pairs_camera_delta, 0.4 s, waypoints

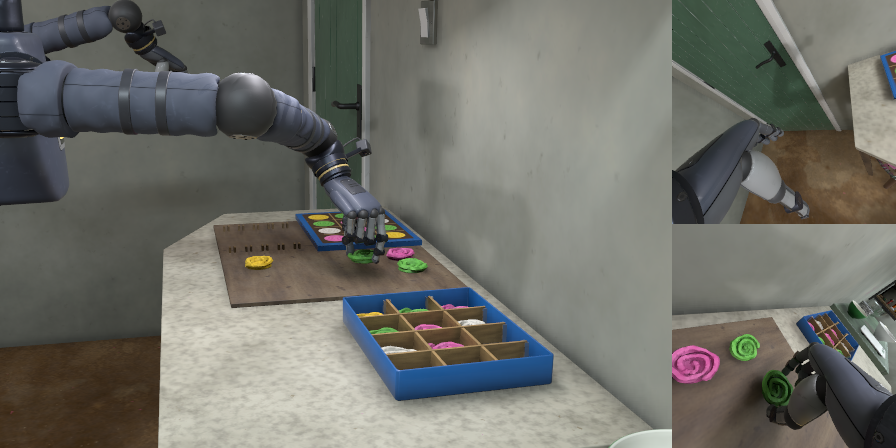R 50 50 1407, 1 97 24, 68 17 -71, 32, tips 15 12 124, 15 75 125, 6 44 64, -10 41 57, -21 40 52. L -390 -293 1894, 0 97 24, -68 18 -71, 96, tips 15 12 123, 21 -106 124, 4 -106 125, -13 -107 122, -28 -104 102. Base. Camera 436, 0 -97 -24

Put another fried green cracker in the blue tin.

R: position x=+34 y=-16 z=-78 rotation rx=+1.8 ry=+1.2 rz=-1.2 grip=-14 thumb thumb_x=+1 thumb_y=+13 thumb_z=-1 index index_x=+1 index_y=-11 index_z=-2 middle middle_x=+0 middle_y=+1 middle_z=-2 ring ring_x=-1 ring_y=+2 ring_z=-2 little little_x=+0 little_y=+0 little_z=+0 | L: position x=+0 y=+0 z=-1 | base forward=+0 left=+0 turn_left=+0.0
